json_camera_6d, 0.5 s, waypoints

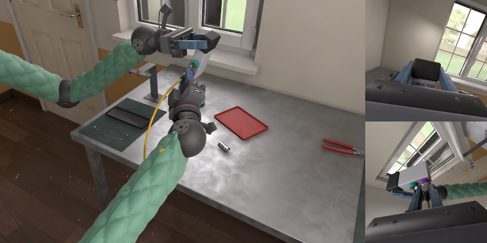R 10 -120 789, 0 -76 65, -47 58 67, 20. L 68 -215 772, 86 15 -48, -49 46 -74, 60. Camera 1578, 0 -80 -60
{"right": {"position": [0.010, -0.120, 0.789], "rotation": [0.880, 0.311, 0.359, -0.475, 0.575, 0.666], "gripper": 0.020}, "left": {"position": [0.068, -0.215, 0.772], "rotation": [-0.113, -0.875, -0.472, -0.491, 0.462, -0.738], "gripper": 0.060}}

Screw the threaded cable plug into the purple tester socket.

{"right": {"position": [0.011, -0.119, 0.789], "rotation": [0.786, 0.400, 0.471, -0.615, 0.424, 0.665], "gripper": 0.000}, "left": {"position": [0.068, -0.215, 0.772], "rotation": [-0.112, -0.877, -0.467, -0.491, 0.458, -0.741], "gripper": 0.050}}
